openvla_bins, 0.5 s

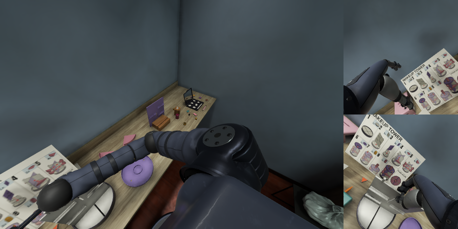R -408 324 463, -4 73 68, -86 -37 35, 0, tips 16 40 124, 24 54 125, 7 53 125, -10 43 56, -22 42 51. L -581 290 171, -32 48 82, 69 71 -15, 96, tips 15 12 123, 24 -105 124, 6 -106 125, -10 -40 66, -21 -39 60. Base. Head -54 43. Camera 770, 0 -73 -68

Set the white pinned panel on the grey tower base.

128 128 128 128 128 128 23 126 112 132 130 139 130 129 137 130 128 128 128 128 128 128 128 128 128 128 128 128 255 128 128 128 128 128 128 128 128 128 128 128 128 128 128 128 128 128 128 128 128
